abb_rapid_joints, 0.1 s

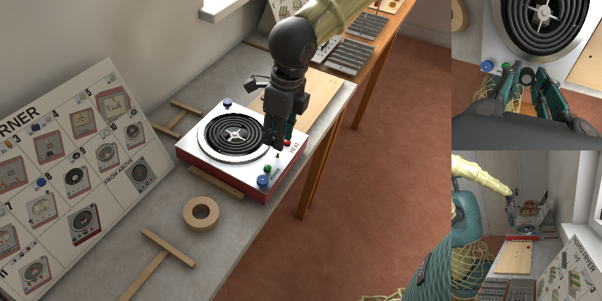R joints 146 35 44 127 -56 -62 65, 555 -123 123, 0 0 -100, 0 -100 0, 29. Torso joints 464. Camera 355 396 664, 37 -57 -74, -83 -56 1
MoveAbsJ [145.6,35.1,43.7,126.7,-56.1,-62.3,64.6], vmax, fine, tool0;
g_MoveTo 28.9;
Set_torso [464.5];

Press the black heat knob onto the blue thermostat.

g_MoveTo 19.2;
